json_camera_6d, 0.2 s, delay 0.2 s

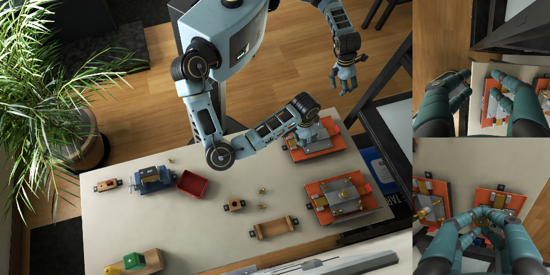R 364 8 1061, 26 48 84, -37 -75 54, 0, tips 19 -4 130, 19 5 131, -19 4 131, -19 -5 131. L 554 -204 1153, 28 57 77, 30 71 -63, 33, tips 19 25 131, 19 -24 131, -19 -24 131, -19 24 131. Base. Camera 1138, -7 -43 -90
{"right": {"position": [0.364, 0.008, 1.061], "rotation": [-0.892, 0.451, 0.014, -0.372, -0.752, 0.545], "gripper": 0.000, "thumb": [0.019, -0.004, 0.130], "index": [0.019, 0.005, 0.131], "middle": [-0.019, 0.004, 0.131], "ring": [-0.019, -0.005, 0.131]}, "left": {"position": [0.554, -0.204, 1.153], "rotation": [0.911, -0.411, -0.028, 0.302, 0.713, -0.633], "gripper": 0.033, "thumb": [0.019, 0.025, 0.131], "index": [0.019, -0.024, 0.131], "middle": [-0.019, -0.024, 0.131], "ring": [-0.019, 0.024, 0.131]}, "base": [0.000, 0.000, 0.000]}

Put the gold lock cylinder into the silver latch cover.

{"right": {"position": [0.442, -0.039, 1.108], "rotation": [-0.908, 0.402, -0.114, -0.410, -0.804, 0.431], "gripper": 0.000, "thumb": [0.019, 0.021, 0.114], "index": [0.019, -0.030, 0.103], "middle": [-0.019, -0.030, 0.104], "ring": [-0.019, 0.029, 0.104]}, "left": {"position": [0.554, -0.204, 1.153], "rotation": [0.912, -0.410, -0.027, 0.302, 0.713, -0.633], "gripper": 0.033, "thumb": [0.019, 0.025, 0.131], "index": [0.019, -0.025, 0.131], "middle": [-0.019, -0.024, 0.131], "ring": [-0.019, 0.025, 0.131]}, "base": [0.000, 0.000, 0.000]}
